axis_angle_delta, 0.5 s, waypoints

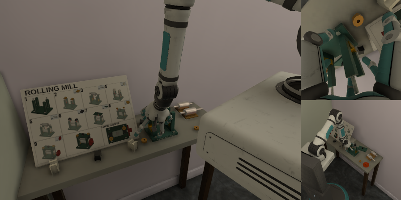R 579 -51 877, 45 -13 -88, 86 -18 47, 86, tips 0 -72 147, 100 -33 139, 24 33 147, -24 33 146, -65 -22 147. Base. Camera 45 405 1364, 68 -57 -46, -64 -77 0

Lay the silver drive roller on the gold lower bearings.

position: 0.0 0.0 10.0; index: 0.5 -0.1 -0.4; middle: 0.0 0.0 0.0; ring: 0.0 0.1 0.0; little: 0.0 0.0 0.0
base: 0.0 0.0 0.0
